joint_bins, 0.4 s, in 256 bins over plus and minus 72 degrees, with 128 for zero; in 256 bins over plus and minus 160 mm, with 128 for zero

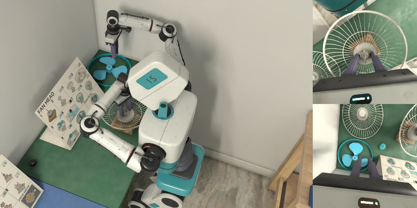R joints 134 50 -118 76 114 -103 18, 487 -380 233, 0 0 -100, -7 100 0, 24. L joints 102 -5 -83 95 -77 94 -101, 308 -104 112, 0 0 -100, 39 92 0, 46. Torso joints 302. Base. Camera -165 918 1622, 17 -59 -79, -94 -34 5

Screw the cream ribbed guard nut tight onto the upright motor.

128 128 128 128 128 128 128 47 128 128 128 128 128 128 127 114 128 128 128 128
